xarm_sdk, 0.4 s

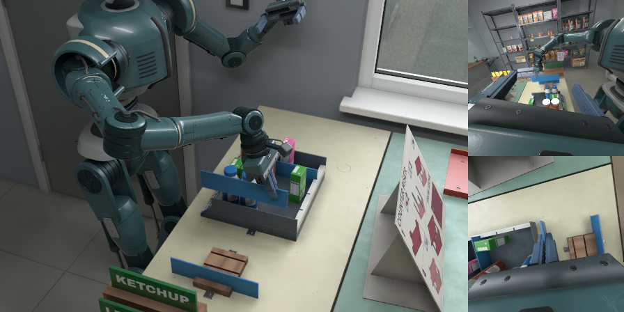R 537 -200 197, 34 0 -94, 0 -100 0, 3. L 389 249 433, 6 -100 -7, -93 -3 -36, 110. Base. Camera 881 -1291 1152, -31 74 -59, 93 37 -1
right.set_servo_cartesian([537.0, -200.3, 197.3, 179.8, -20.0, -0.1])
right.set_gripper_position(22)
left.set_servo_cartesian([388.8, 249.0, 433.4, -100.9, -68.3, -166.2])
left.set_gripper_position(850)
base.move(0.0, 0.0, 0.0)

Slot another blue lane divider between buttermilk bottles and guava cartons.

right.set_servo_cartesian([543.8, -105.0, 218.9, 179.9, -19.9, -0.2])
right.set_gripper_position(3)
left.set_servo_cartesian([388.8, 249.2, 433.5, -100.9, -68.3, -166.2])
base.move(0.0, 0.1, 0.0)
